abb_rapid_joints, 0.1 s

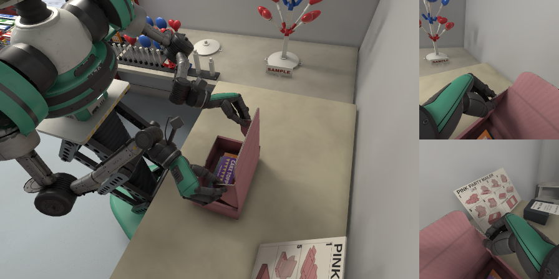R joints 7 17 -28 124 -29 -79 113, 509 -146 187, 71 32 -63, 41 -91 1, 0, tips 17 41 124, 20 55 126, 5 53 125, -12 56 120, -27 51 109. L joints 34 31 -58 118 -17 -93 138, 513 87 184, 70 -34 -63, -43 -90 0, 0, tips 20 -38 124, 27 -52 126, 4 -50 124, -12 -48 120, -28 -49 109. Torso joints 309. Base. Camera 642 -407 773, -29 54 -79, 93 34 -11
T_ROB_R: MoveAbsJ [7.2,16.9,-27.9,123.9,-28.8,-79.3,112.7], vmax, fine, tool0;
T_ROB_R: g_MoveTo 0.0;
T_ROB_R: Set_thumb [16.8,41.0,123.9];
T_ROB_R: Set_index [20.2,55.4,125.6];
T_ROB_R: Set_middle [4.8,52.7,124.7];
T_ROB_R: Set_ring [-12.1,56.0,120.2];
T_ROB_R: Set_little [-27.4,50.6,109.3];
T_ROB_L: MoveAbsJ [33.5,30.7,-57.7,118.5,-16.8,-92.9,138.1], vmax, fine, tool0;
T_ROB_L: g_MoveTo 0.0;
T_ROB_L: Set_thumb [19.5,-38.1,124.1];
T_ROB_L: Set_index [26.6,-51.8,126.2];
T_ROB_L: Set_middle [4.1,-50.1,124.3];
T_ROB_L: Set_ring [-12.3,-47.6,120.2];
T_ROB_L: Set_little [-27.5,-49.1,109.3];
Set_torso [308.8];
Set_base [0.0,0.0,0.0];

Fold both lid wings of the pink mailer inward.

T_ROB_R: MoveAbsJ [5.0,18.9,-29.3,125.9,-28.2,-78.3,111.6], vmax, fine, tool0;
T_ROB_R: Set_thumb [17.6,59.6,115.7];
T_ROB_R: Set_index [20.5,41.1,120.6];
T_ROB_R: Set_middle [4.7,47.0,121.8];
T_ROB_R: Set_ring [-12.6,55.9,120.2];
T_ROB_R: Set_little [-27.4,50.8,109.3];
T_ROB_L: MoveAbsJ [33.2,32.1,-60.1,120.6,-16.7,-92.9,137.9], vmax, fine, tool0;
T_ROB_L: Set_thumb [14.8,-58.6,115.1];
T_ROB_L: Set_index [20.3,-42.4,122.2];
T_ROB_L: Set_middle [4.1,-49.1,124.3];
T_ROB_L: Set_ring [-12.1,-46.9,119.9];
T_ROB_L: Set_little [-27.4,-49.1,109.3];
Set_base [0.1,0.1,0.0];
